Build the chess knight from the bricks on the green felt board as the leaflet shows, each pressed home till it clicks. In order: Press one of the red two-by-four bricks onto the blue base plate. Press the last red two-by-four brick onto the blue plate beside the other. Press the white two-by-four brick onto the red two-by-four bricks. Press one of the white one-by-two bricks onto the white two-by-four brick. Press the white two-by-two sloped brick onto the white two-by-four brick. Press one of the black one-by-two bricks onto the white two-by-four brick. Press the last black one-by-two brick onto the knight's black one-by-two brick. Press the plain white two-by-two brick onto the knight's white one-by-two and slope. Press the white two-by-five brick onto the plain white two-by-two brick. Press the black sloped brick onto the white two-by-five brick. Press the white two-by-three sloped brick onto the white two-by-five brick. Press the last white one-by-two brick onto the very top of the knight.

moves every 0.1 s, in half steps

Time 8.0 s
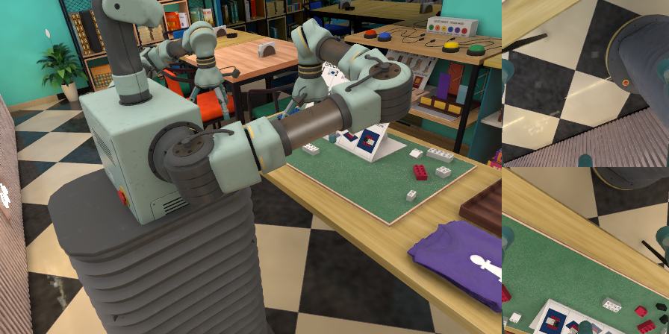C532 R530612468500600500444500583142t500418647i571541647m429541647e554565403 L457616529500600500556500417142t500582647i571459647m429459647e400580561

R500498497 L500498497
B501501503
B505502510
B511505520
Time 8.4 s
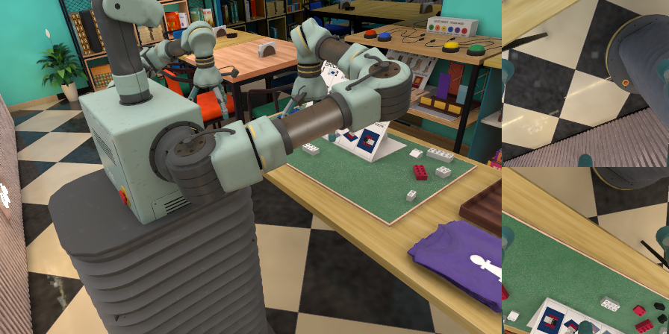C532 R530612471500600500442500582142t500418647i571541647m429541647e554565405 L456616530500600500558500418142t500582647i571459647m429459647e399580561

B516507530
B521510540
B526512550
B530515558
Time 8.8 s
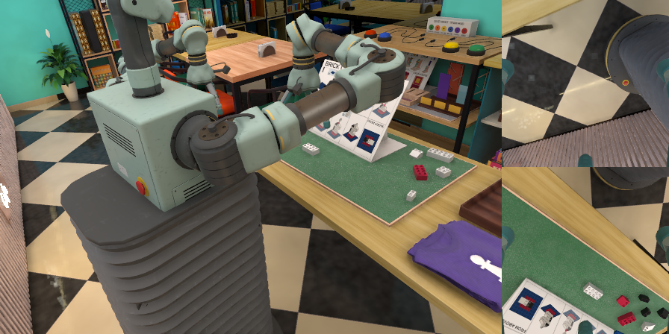C532 R528613493500600500433500574142t500418647i571541647m429541647e560565428 L447617542500600500568500426142t500582647i571459647m429459647e388580565

B533517565
R496496498 B536519570
B539520576
B541521580
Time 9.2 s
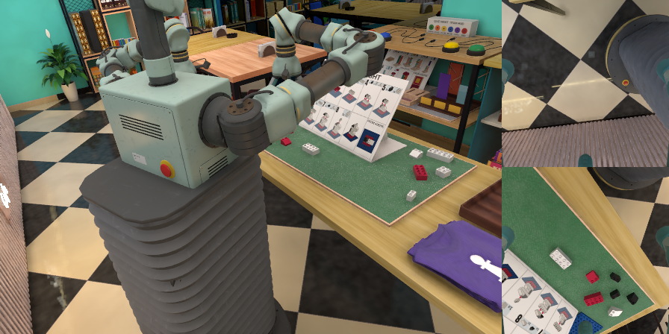C532 R518612528500600500419500558142t500418647i571541647m429541647e563565469 L429616559500600500582500442142t500582647i571459647m429459647e366580569

B542522582
B542522583
B542522583
B541522582
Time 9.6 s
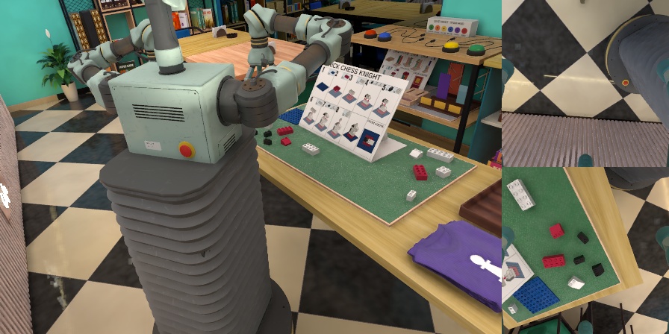C532 R498612565500600500407500537142t500418647i571541647m429541647e555565518 L404617573500600500593500464142t500582647i571459647m429459647e341580568

B540521578
L499496496 B538520574
B535518569
B532516563
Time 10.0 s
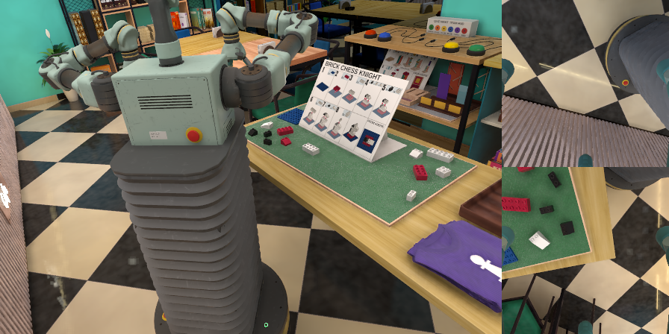C532 R473613592500600499401500516142t500418647i571541647m429541647e538565560 L379617580500600500599500484142t500582647i571459647m429459647e318580561

B528514555
B524512546
B519509537
B514506528
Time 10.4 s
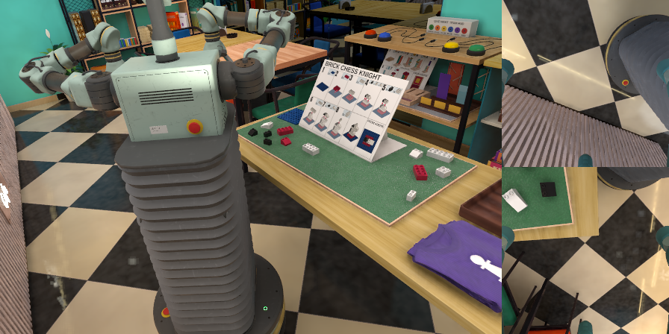C532 R455612605500600500400500503142t500418647i571541647m429541647e523565584 L363617582500600500600500497142t500582647i571459647m429459647e305580555

B509504518
hold
hold
hold
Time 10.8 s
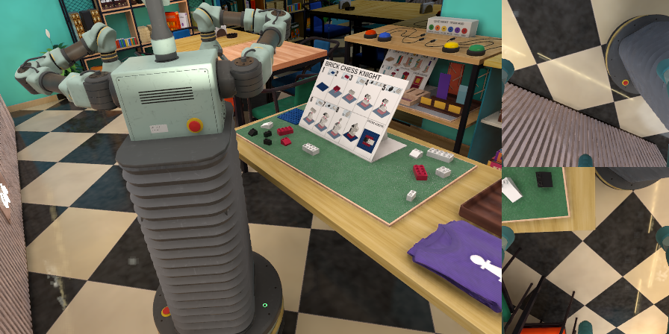C532 R452612607500600500400500501142t500418647i571541647m429541647e519565589 L361616582500600500600500499142t500582647i571459647m429459647e302580553

hold
hold
hold
E492501
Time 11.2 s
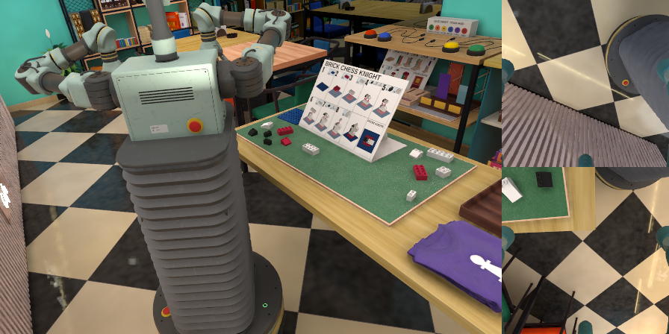C532 R452612607500600500400500501142t500418647i571541647m429541647e519565589 L361616582500600500600500499142t500582647i571459647m429459647e302580553

E471503
E438507
E404511
E377514
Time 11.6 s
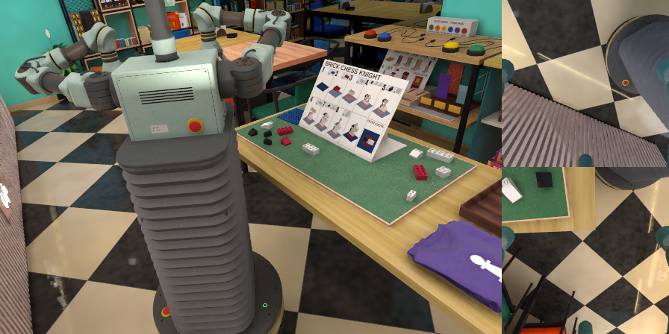C532 R452612607500600500400500501142t500418647i571541647m429541647e519565589 L361616582500600500600500499142t500582647i571459647m429459647e302580553

E362516
E362516
E377514
E405511
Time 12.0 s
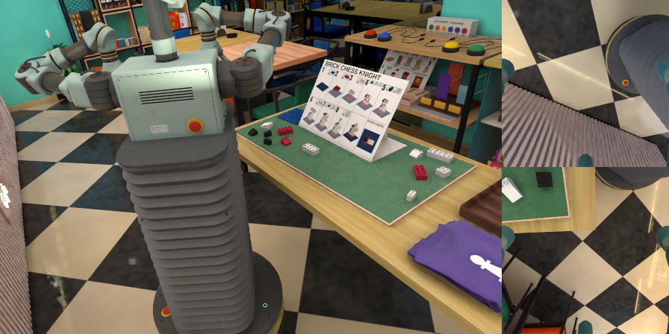C532 R452612607500600500400500501142t500418647i571541647m429541647e519565589 L361616582500600500600500499142t500582647i571459647m429459647e302580553

E442506
hold
hold
hold
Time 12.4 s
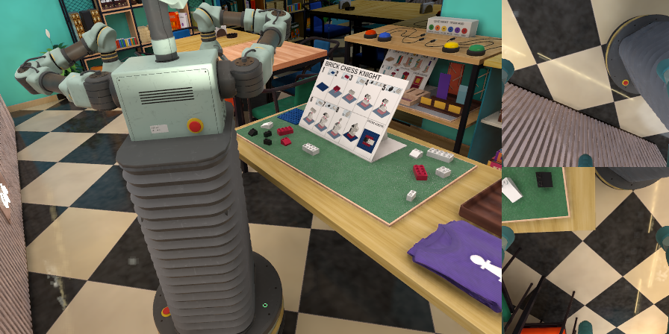C532 R452612607500600500400500501142t500418647i571541647m429541647e519565589 L361616582500600500600500499142t500582647i571459647m429459647e302580553

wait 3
R511504497500502500500t500504500i497498500m503498500
R521510495500504500500t500512500i490494500m510494500
R541526494500512500500t500512500i490494500m510494500
R562540491500520500500t500509499i491495499m509495499
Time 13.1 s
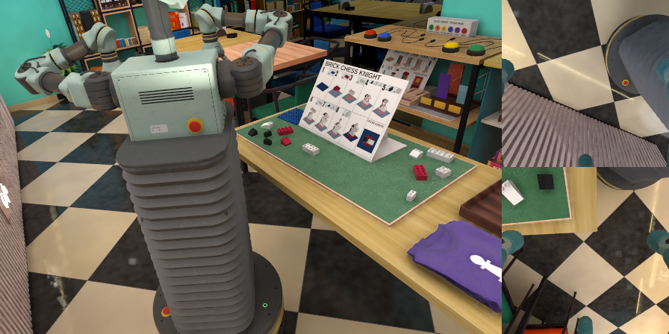C532 R455614607500600500400500503127t500429647i562536647m438536647e522566589 L361616582500600500600500499142t500582647i571459647m429459647e302580553

R586560488500536500500t500506500i491495500m509495500
R607574486500552500500t500505500i490494500m510494500
R619584484500568500500t500505500i490494500m510494500
R625588483500578500500t500507500i490494500m510494500
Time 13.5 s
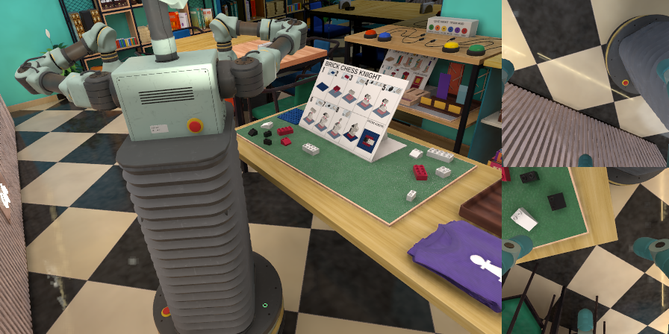C532 R469625605500600500404500527104t500436647i550529647m450529647e535575583 L361616582500600500600500499142t500582647i571459647m429459647e302580553

R625588483500584500500t500508500i490494500m510494500
R625588483500586500500t500508500i490494500m510494500
R625588483500586500500t500508500i490494500m510494500
R625588483501586499500t500508500i496498500m504498500
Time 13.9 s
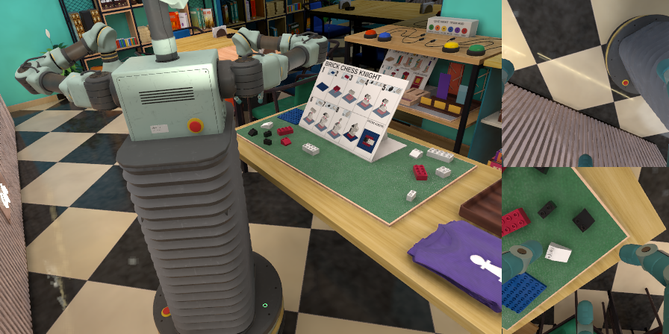C532 R488639603499600500425500567079t500446647i538522647m462522647e551587572 L361616582500600500600500499142t500582647i571459647m429459647e302580553

R625590483501582499500t500509500i496498500m504498500e576582407
R622588483501574499500t500511500e561600405
R611580484500560500500t500506499i489494498m511494498e548594411
R598566486499544499500t500502500i499500500m501500500e536572424
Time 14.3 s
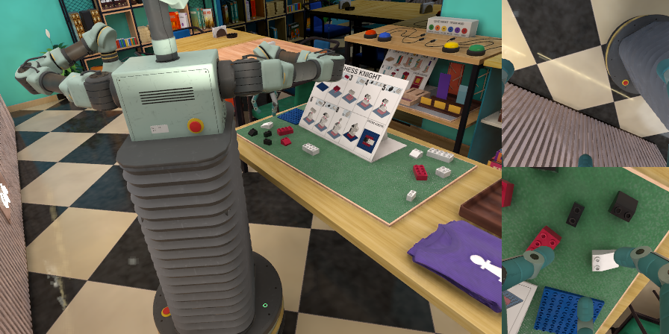C532 R507653601499600500458500591063t500458647i533519647m467519647e562601557 L361616582500600500600500499142t500582647i571459647m429459647e302580553

R574548489500528497500t500502500e525542445
R551532492501516499500e515528462
R527516494501508499500i502501500m498501500e506516481
Re501508493
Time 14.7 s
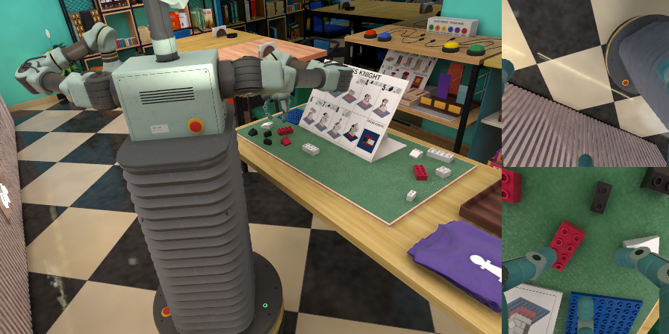C532 R517659600500600500470500595064t500460647i534520647m466520647e566607549 L362616582500600500600500499142t500582647i571459647m429459647e302580553

hold
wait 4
R497496497
hold
hold
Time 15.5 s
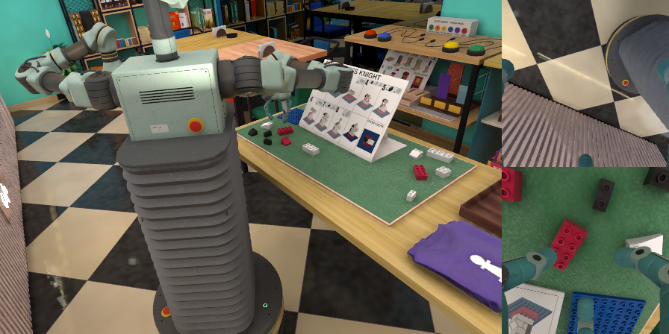C532 R517660600500600500471500596064t500460647i534520647m466520647e566607549 L362616582500600500600500499142t500582647i571459647m429459647e302580553

hold
Rt500490500i492495500m508495500
Ri493496502m507496502
Rt500492500i493496502m507496502
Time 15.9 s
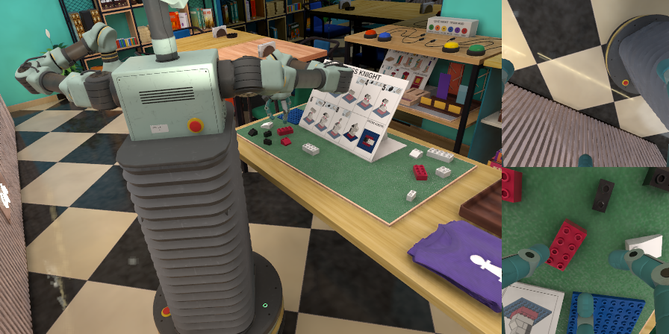C532 R517660600500600500471500596061t500451647i529517648m471517648e566607549 L362616582500600500600500499142t500582647i571459647m429459647e302580553

Ri493496502m507496502
Ri491495500m509495500
Ri490494499m510494499
Ri489493498m511493498
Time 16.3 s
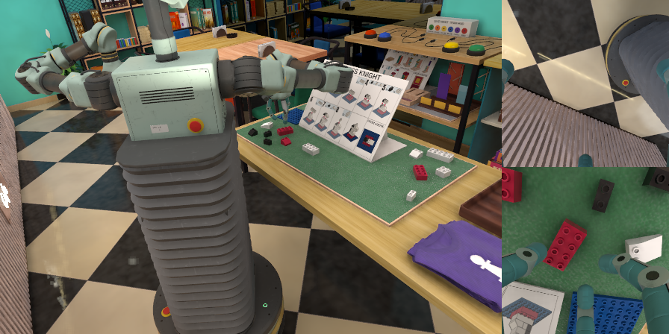C532 R517660600500600500471500596049t500450647i520512649m480512649e566607549 L362616582500600500600500499142t500582647i571459647m429459647e302580553

Ri491495498m509495498
hold
hold
hold
R505510494
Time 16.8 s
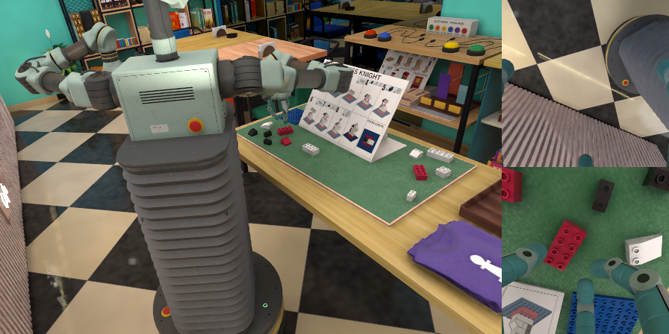C532 R517660600500600500471500596036t500450647i512507647m488507647e566607549 L362616582500600500600500499142t500582647i571459647m429459647e302580553

R509522490500502500500
R512542489499504501500e500532482
R512552489e498540482
R509554492e495540485
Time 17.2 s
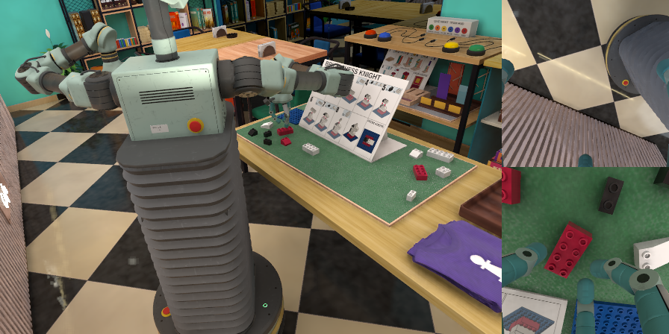C532 R519665599500600499472500596036t500450647i512507647m488507647e566610547 L361616582500600500600500499142t500582647i571459647m429459647e302580553

R504546496e494534489
R501530496
hold
hold
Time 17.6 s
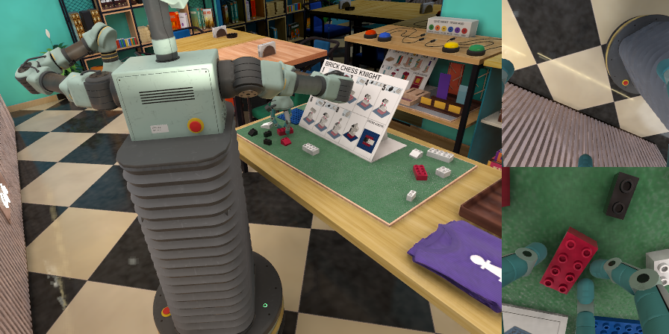C532 R519671598499600499472501596036t500450647i512507647m488507647e565614545 L362616582500600500600500499142t500582647i571459647m429459647e302580553

hold
hold
Rt500504500i496498500m504498500
Rt500505500i496497500m504497500
Rt500505500i496497500m504497500
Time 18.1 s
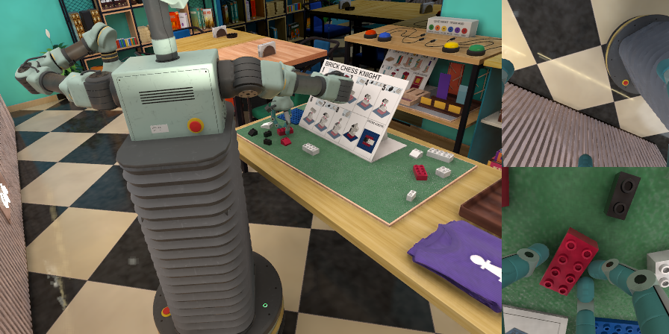C532 R519671598499600499472500596030t500453647i509506647m491506647e565614545 L362616582500600500600500499142t500582647i571459647m429459647e302580553

Rt500505500i495497500m505497500
Rt500505500i495497500m505497500
Rt500505500
Rt500501500i497499499m503499499
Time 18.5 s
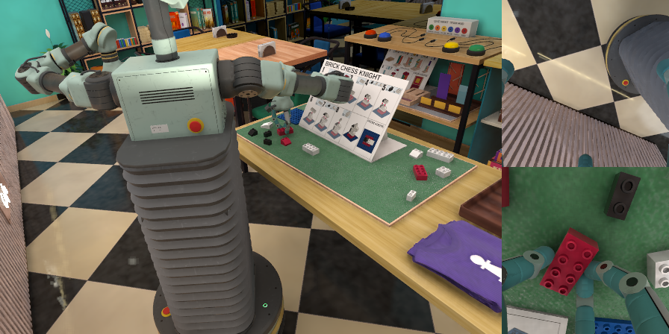C532 R519671598499600499472500596022t500458647i507503648m493503648e565614545 L362616582500600500600500499142t500582647i571459647m429459647e302580553

Rt500510497i486492490m515492490
Rt500521494i474486479m526486479
Rt500529490i468482469m532482469
Ri468483471m532483471
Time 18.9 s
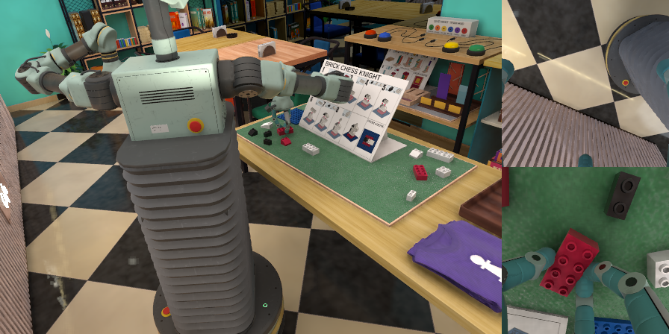C532 R520671598499600499472500596018t500460646i505502646m495502646e565614545 L362616582500600500600500499142t500582647i571459647m429459647e302580553

R499486499i468483471m532483471
R500472500
R501450514501498499500
R503434530500494500500
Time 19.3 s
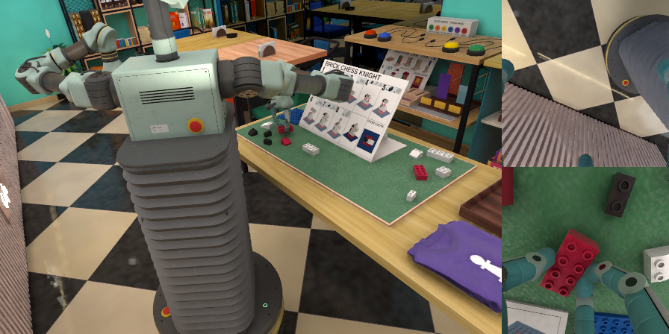C532 R520668599500600499472500596018t500460646i505502646m495502646e566613545 L362616582500600500600500499142t500582647i571459647m429459647e302580553

R506434562500486500500
R509446592500476500500
R518466624500466500500
R529484639500456500500
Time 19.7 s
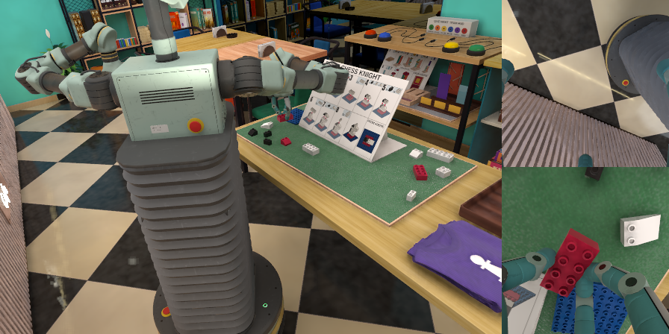C532 R521660611500600499462501593018t500460646i505502646m495502646e562608554 L362616582500600500600500499142t500582647i571459647m429459647e302580553

R550496630501456499500
R567506608503458500500
R576522577503468500500
R575536551503478500500
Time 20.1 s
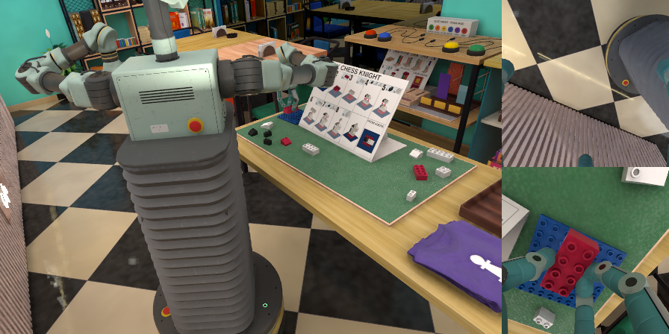C532 R528660628499600499445501583018t500460646i505502646m495502646e556605564 L361616582500600500600500499142t500582647i571459647m429459647e302580553

R557542527501488499500
R533540514501494499500
R514526505
hold
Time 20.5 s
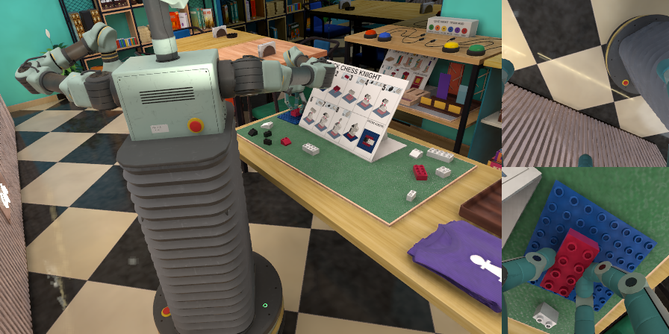C532 R537667633500600499438500579018t500460646i505502646m495502646e554607565 L362616582500600500600500499142t500582647i571459647m429459647e302580553

hold
hold
R500498497
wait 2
R500500497501500501500
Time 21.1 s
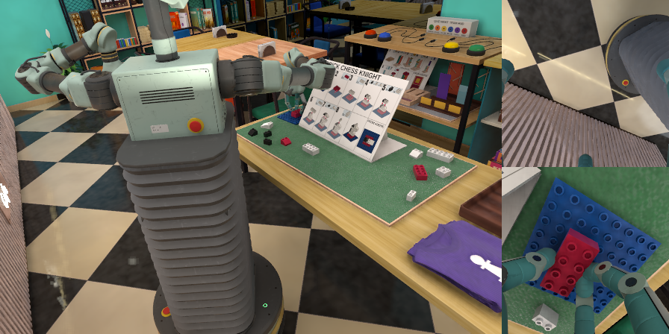C532 R537668634500600500438500579018t500460646i505502646m495502646e554607565 L362616582500600500600500499142t500582647i571459647m429459647e302580553

R500502497
hold
hold
R500498497
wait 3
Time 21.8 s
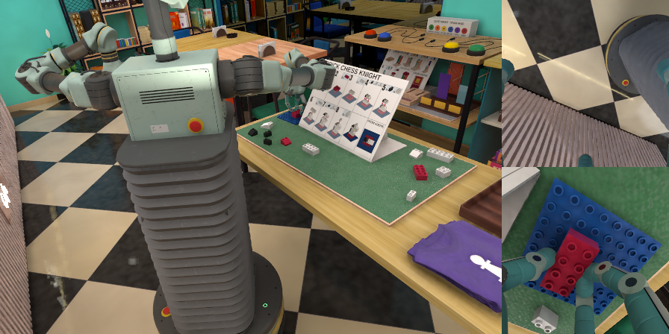C532 R537668633499600500438499579018t500460646i505502646m495502646e554608564 L362616582500600500600500499142t500582647i571459647m429459647e302580553

R500498497501498501500
R500500497
R500504497
R500508497
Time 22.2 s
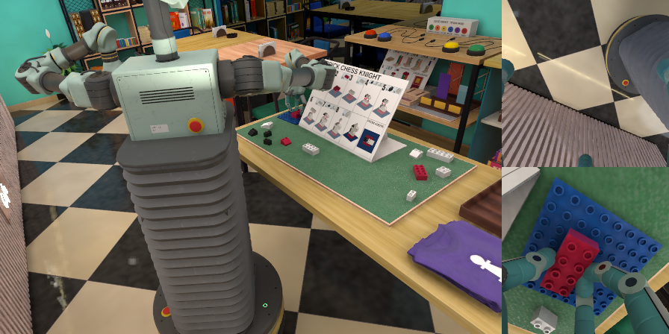C532 R537669633499600501438499578018t500460646i505502646m495502646e554608564 L362616582500600500600500499142t500582647i571459647m429459647e302580553

R500510497
R500510497
R500514497
R500518497
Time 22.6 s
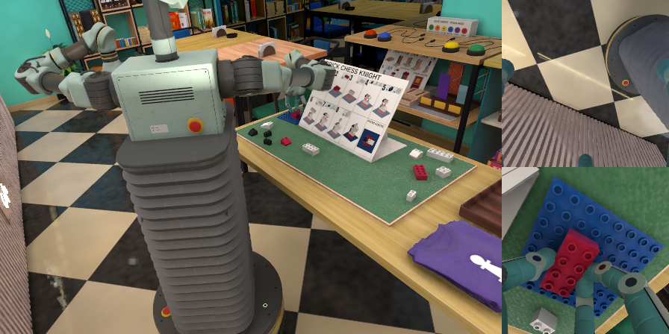C532 R537669633499600501438499578017t500460646i505502646m495502646e554609564 L361616582500600500600500499142t500582647i571459647m429459647e302580553

R500520497
R500524497
R500528497
R500528497
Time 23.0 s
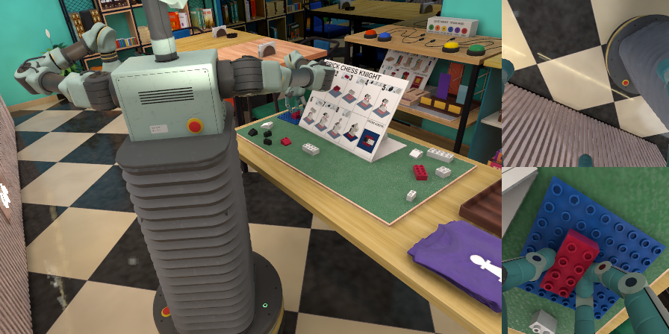C532 R537670633499600501438499578017t500460646i505502646m495502646e554609564 L361616582500600500600500499142t500582647i571459647m429459647e302580553

R500530497
R500532497
R500536497
R500538497i469483472
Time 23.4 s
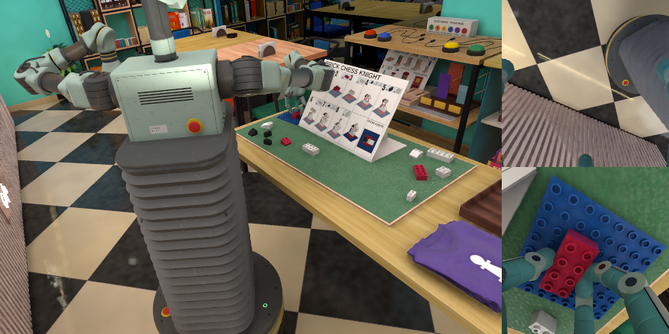C532 R537671634499600501438499578017t500460645i505501646m495501646e553609565 L361616581500600500600500499142t500582647i571459647m429459647e302580553

hold
Rm531484472
hold
hold
R501518496
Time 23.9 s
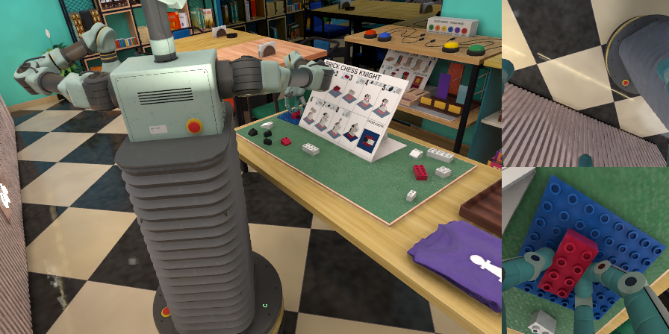C532 R537671634500600501438499579018t500459645i505500645m495500645e553609565 L361616581500600500600500499142t500582647i571459647m429459647e302580553

R501502496
R501498496
hold
hold
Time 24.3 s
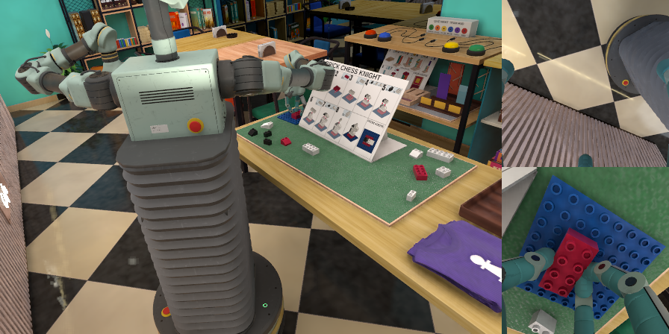C532 R537670634499600500438499578018t500459645i505501646m495501646e554609565 L361616582500600500600500499142t500582647i571459647m429459647e302580553

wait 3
R500500497t500521494i475487480m525487480
Rt500507499i491495495m509495495
R500498497t500499500i501500500m499500500
R501494496t500498500i502501500m499501500
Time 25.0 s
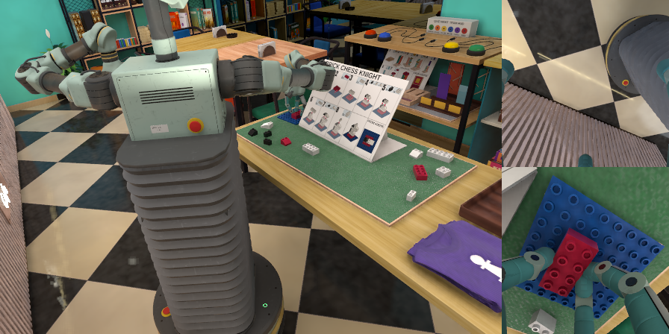C532 R537670634499600501438499578020t500458646i505502647m494502647e554609564 L361616582500600500600500499142t500582647i571459647m429459647e302580553

R501486496t500498499i503501499m498501499
R498472496t500497500i503501499m497501499
R489450498t500488501i516510500m483510500
R473434497t500480501i530518501m471518501
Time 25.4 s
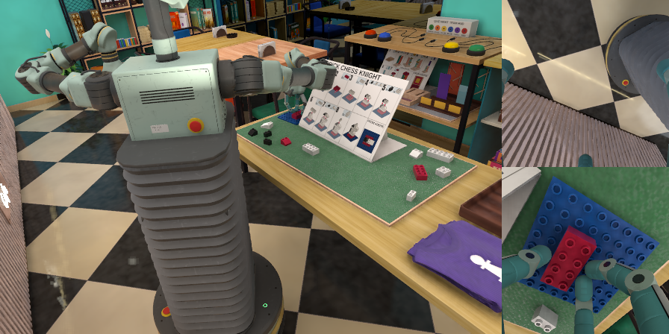C532 R537667633499600501438499578033t500452646i511505646m488505646e555607564 L362616582500600500600500499142t500582647i571459647m429459647e302580553

R443434495500496500500t500485501i529518501m471518501
R417446490500492500500t500495500
R407466478500486500500t500503500m491506499
R416482462500482500500t500505500
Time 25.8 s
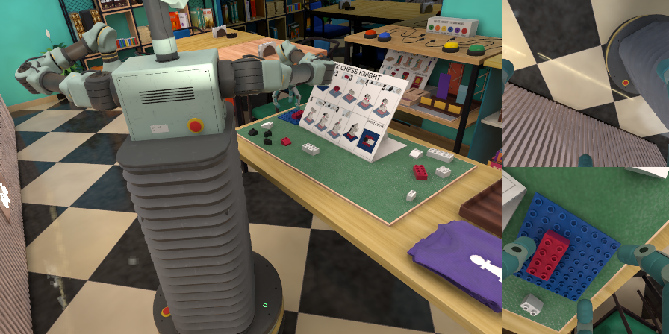C532 R526659632499600501435499576085t500439647i539522647m461522647e554604566 L361616582500600500600500499142t500582647i571459647m429459647e302580553

R447492434500476500500t500506500i501501500
R482498403500470500500t500506500
R520498376500460500500t500507500
R547500357500450500500t500507500
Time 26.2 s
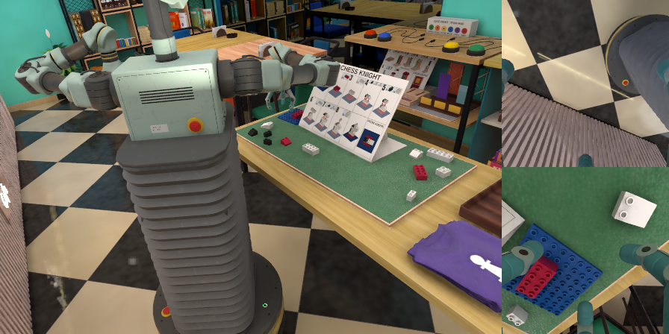C532 R521658620499600501424499565081t500447647i540523647m460523646e559604560 L361616582500600500600500499142t500582647i571459647m429459647e302580553

R567498348499440501500t500506500
R577498346497432500500
R581498344497426500500
R581498344499422499500
